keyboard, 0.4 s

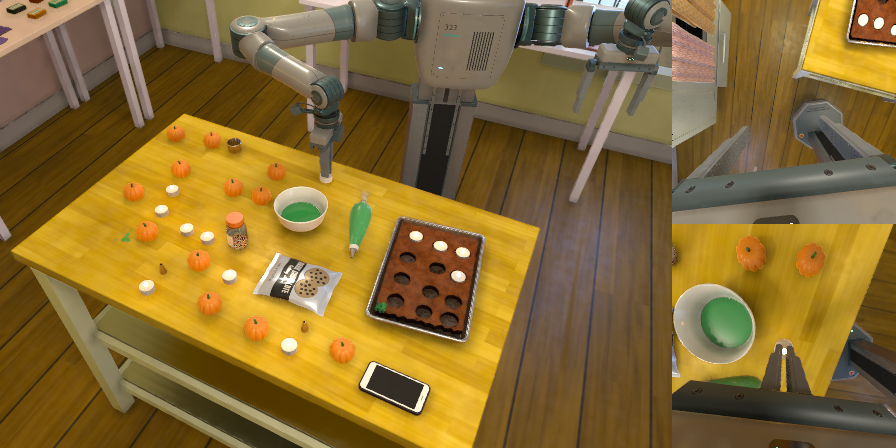R -10 981 1201, 0 100 0, 35 0 94, 8. L 711 752 1194, 0 100 0, -100 0 7, 128. Base. Camera 1075, 1 71 71, 100 -2 0

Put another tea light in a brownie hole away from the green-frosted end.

R> d49 r16 s65 e9 x1
